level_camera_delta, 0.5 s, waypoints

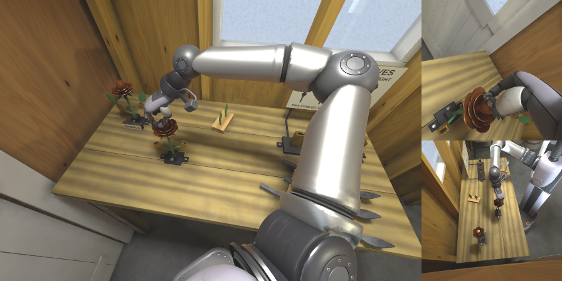R -142 381 350, 1 100 0, -99 1 -10, 0, tips 18 42 98, 14 46 103, 6 51 104, -9 35 48. Base. Head -31 53. Camera 1444, 0 79 61, 100 0 0

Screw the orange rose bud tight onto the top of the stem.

R501499508500522502500t501522485i501480491m497478489r500501499 B501500500
